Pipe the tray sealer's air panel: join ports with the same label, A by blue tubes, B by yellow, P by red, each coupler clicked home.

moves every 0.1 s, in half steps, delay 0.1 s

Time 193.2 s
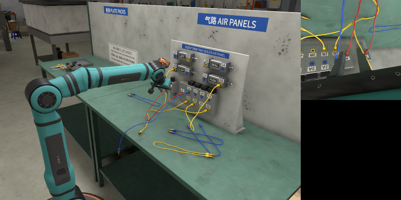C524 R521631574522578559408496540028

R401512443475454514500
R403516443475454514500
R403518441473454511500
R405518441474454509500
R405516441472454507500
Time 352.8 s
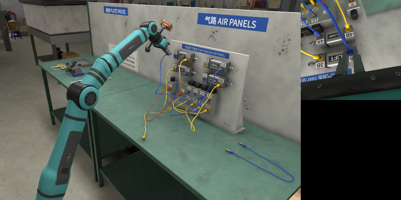C524 R533585622556571543439500579012

R515524509
R515512509
R513506509
R513500509
R513498509
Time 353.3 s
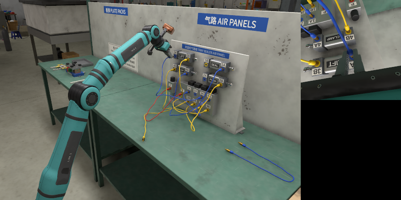C524 R536589624556571543439500579012

R513496509
R513496509
R511496506
R509496506
R507498505500500500500
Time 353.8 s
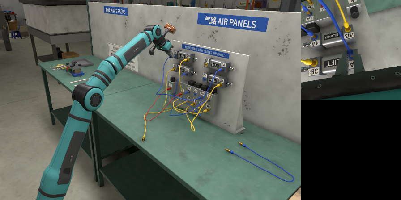C524 R539589626555571543439500579013

hold
hold
hold
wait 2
R505500505
R509500506
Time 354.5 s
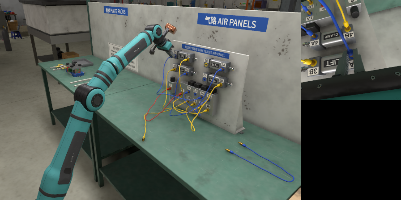C524 R539589626555572542439500579013

R514502511
R520502514
R521504516
R521504516
hold
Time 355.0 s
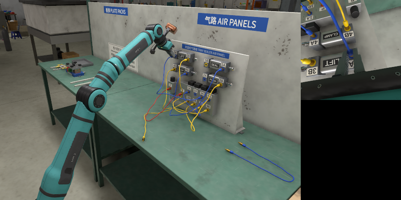C524 R540589627554573542439500579013

hold
R520506514
hold
hold
R507502505
